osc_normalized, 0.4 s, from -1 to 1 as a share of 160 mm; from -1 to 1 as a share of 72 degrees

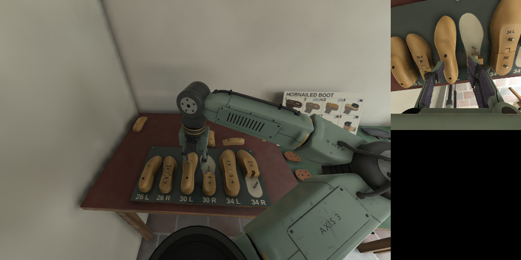R 537 18 950, 0 0 -100, -16 -99 0, 52. Base. Camera 240 4 1352, 76 3 -65, 4 -100 0

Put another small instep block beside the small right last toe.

[0.440, -0.436, 0.021, -0.003, 0.003, -0.371, 0.14, 0.000, 0.000, 0.000]
